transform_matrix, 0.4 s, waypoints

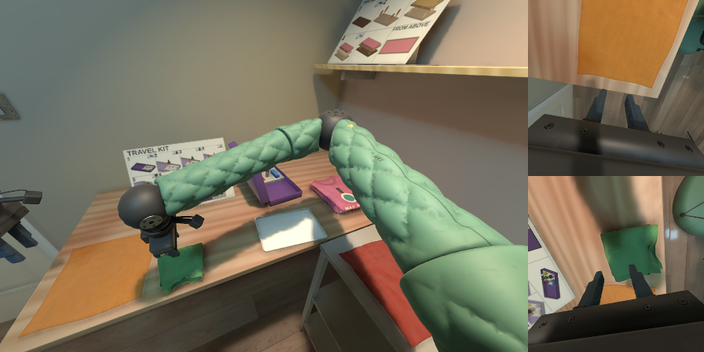R 502 196 105, 29 6 -95, -94 -19 -30, 44. L 501 540 152, 1 0 -100, -98 -17 0, 33. Base. Camera 147 -7 544, 83 -13 -54, -15 -99 1
right matrix: 0.200 -0.936 0.291 0.502 -0.980 -0.191 0.060 0.196 -0.001 -0.297 -0.955 0.105; gripper: 0.044
left matrix: 0.173 -0.985 0.005 0.501 -0.985 -0.173 -0.004 0.540 0.004 -0.005 -1.000 0.152; gripper: 0.033
base: 0.000 0.000 0.000

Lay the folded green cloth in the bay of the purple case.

right matrix: 0.194 -0.981 0.004 0.556 -0.981 -0.194 -0.001 0.210 0.001 -0.004 -1.000 0.082
left matrix: 0.173 -0.985 0.005 0.501 -0.985 -0.173 -0.004 0.540 0.005 -0.004 -1.000 0.151
